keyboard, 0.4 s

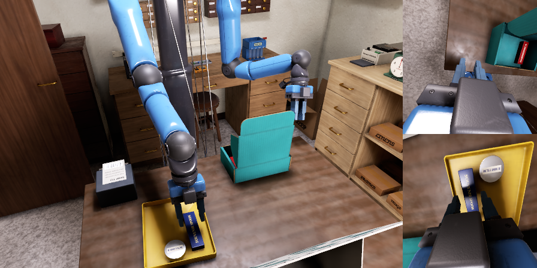R -59 615 522, 6 98 -20, -97 1 -26, 50. L 355 546 947, -6 89 -46, -94 -21 -27, 22. Base. Camera 1536, -3 54 84, 100 5 0

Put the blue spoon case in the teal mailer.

R> d1 f24 s1
